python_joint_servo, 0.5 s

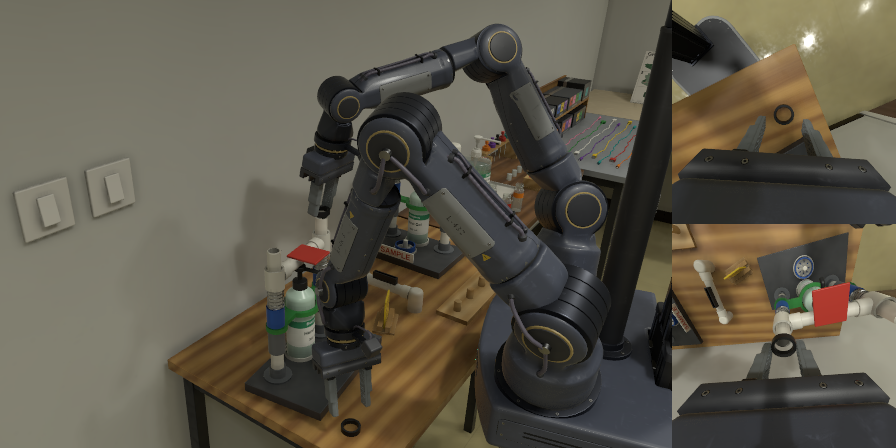R joints -22 37 13 78 -35 72 59, 523 -27 319, 19 -5 -98, 25 97 0, 35. L joints -12 46 -12 116 -35 34 -8, 372 198 55, -14 13 -98, 70 72 0, 52. Torso joints 525. Base. Camera 106 974 791, 32 -84 -43, -93 -36 1
right.servo_j([-0.386, 0.654, 0.233, 1.366, -0.613, 1.253, 1.032])
right.gripper.move(0.035)
left.servo_j([-0.214, 0.807, -0.209, 2.022, -0.608, 0.587, -0.140])
left.gripper.move(0.052)
torso.move(0.525)
base.move(0.000, 0.000, 0.000)

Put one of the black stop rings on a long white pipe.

right.servo_j([-0.381, 0.661, 0.227, 1.392, -0.619, 1.221, 1.042])
right.gripper.move(0.023)
